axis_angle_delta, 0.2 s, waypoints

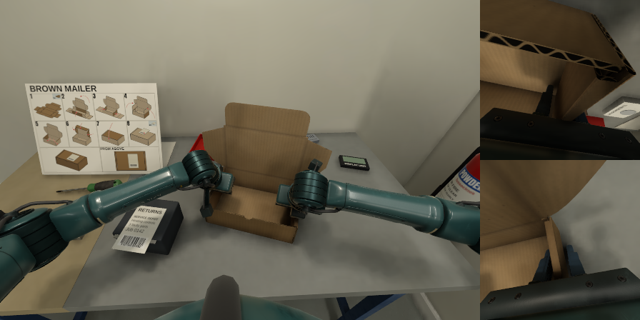R 458 -188 872, 47 -15 -87, -33 -94 -2, 26. L 536 26 873, 46 -17 -87, 33 94 0, 26. Base. Head -4 41. Camera 110 -5 1354, 76 -5 -65, -7 -100 0

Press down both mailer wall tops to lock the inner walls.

right position: -1.6 0.4 1.5; rotation: -0.67 -0.74 -0.05 1.9
left position: -1.5 0.6 1.4; rotation: 0.02 -0.97 0.25 1.2
